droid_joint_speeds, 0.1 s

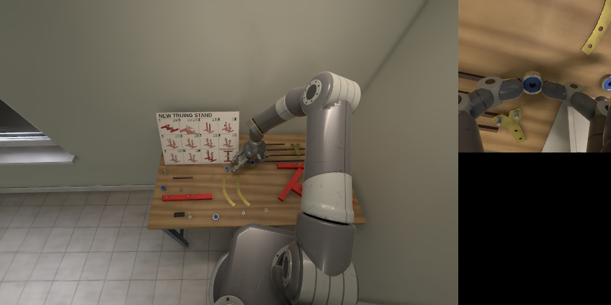R joints -1 62 23 96 -48 40 -78, 567 168 62, -7 -2 -100, -41 91 1, 21, tips 0 -26 159, 30 108 170, 0 19 160, -30 100 175. Torso joints 974. Base. Camera 9 172 980, 54 12 -83, 22 -98 0

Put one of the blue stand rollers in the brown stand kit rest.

[0.08, 0.33, 0.17, -0.39, -0.36, 0.16, -1.31, 0.95, 0.000, 0.000, 0.000, 0.000, 0.000, 0.000, 0.000, 0.000, 0.000, 0.000, 0.000, 0.000, 0.001, 0.000, 0.000, 0.00]
